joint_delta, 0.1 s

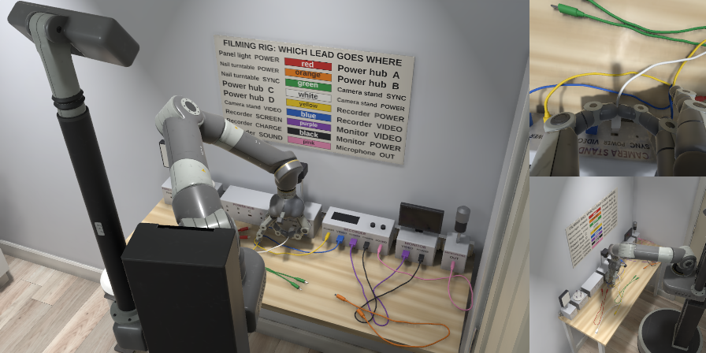R joints -29 72 -50 104 -89 -57 52, 564 -97 48, -2 0 -100, 17 99 0, 0, tips 0 -12 159, 30 95 176, 0 8 161, -30 92 177. Torso joints 857. Base. Camera -809 -318 1312, 79 17 -59, 16 -99 -6

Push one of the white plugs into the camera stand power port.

R500498500505501501495500t500510494i500500500m500485490r500502499 B500500500
